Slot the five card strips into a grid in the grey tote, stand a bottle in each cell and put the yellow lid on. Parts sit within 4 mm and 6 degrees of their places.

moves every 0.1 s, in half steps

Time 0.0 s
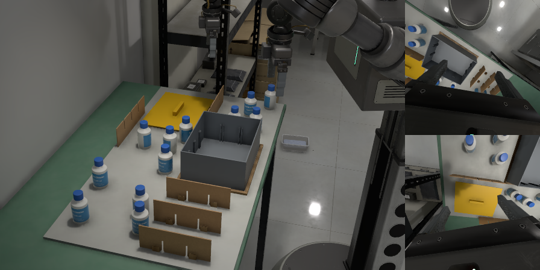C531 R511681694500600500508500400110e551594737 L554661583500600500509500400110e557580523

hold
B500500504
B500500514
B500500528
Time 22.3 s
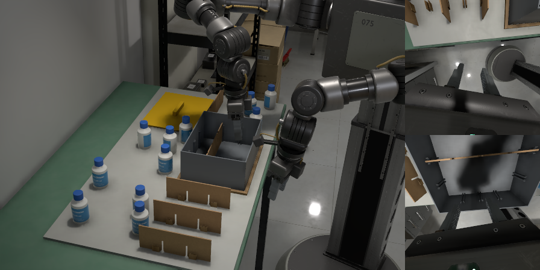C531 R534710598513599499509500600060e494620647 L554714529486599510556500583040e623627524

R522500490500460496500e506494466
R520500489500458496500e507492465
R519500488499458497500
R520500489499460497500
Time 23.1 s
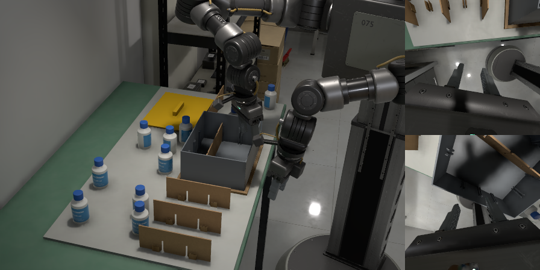C531 R542710594515599508454500589060e496619633 L554714529486599509556500583040e623627524

R518504490502458497500
R518504490502460497500
R518506490501460498500e514494457
R517508491501462498500
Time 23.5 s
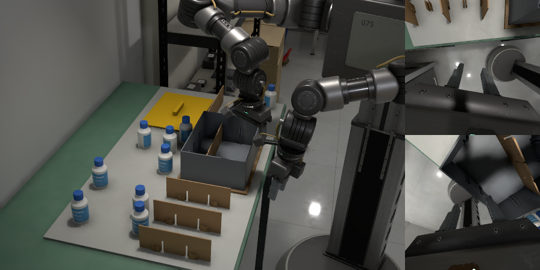C531 R545711592514598513431500572060e499619625 L554714529486599510556500583040e623627524

R514510492503464499500
R509510496503472499500
R504508498501480498500
hold
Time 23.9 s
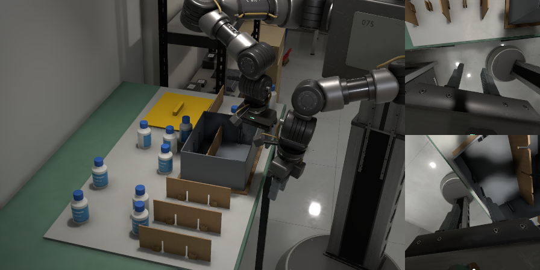C531 R547713591512598517417500556060e501619618 L554714529486599510556500583040e623627524

R499500502500498500500
hold
hold
R501500498
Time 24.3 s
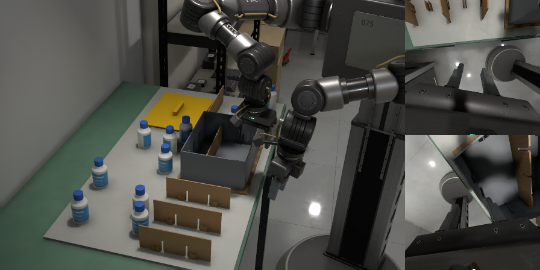C531 R547713591512598518417500555060e501619618 L554714529486599510556500583040e623627524

B500500502
B500500506
B500500508
B502500506
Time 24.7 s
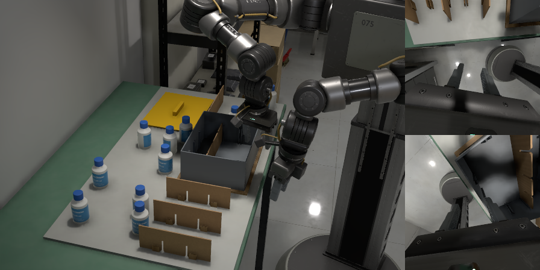C531 R547714590511598518416500554060e501619616 L555714528486599509554500584040e624627523

B511500502
B525500500
B536500500
B537500500
